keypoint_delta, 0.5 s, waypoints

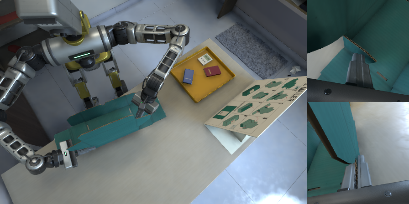R -232 801 110, 86 34 37, 40 0 -92, 2. L -36 799 245, -34 81 -47, -80 1 60, 0. Base. Camera 854, 4 92 38, 100 -5 0

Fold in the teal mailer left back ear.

R500500500502500494498500502 L414510486581483439589483464
